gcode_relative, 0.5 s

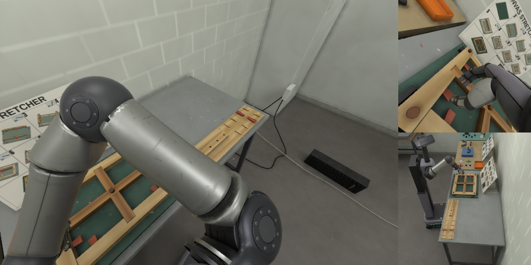R 441 81 68, 0 3 -100, 99 -14 0, 31, tips 12 17 104, 21 61 106, 5 61 105, -9 34 56. Base. Head -56 48. Camera 95 -66 589, 37 -56 -74, -83 -56 0

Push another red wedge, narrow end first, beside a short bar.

G91 G1 X2.5 Y-32.8 Z-0.3 A0.0 B0.1 C-9.5 S31.3
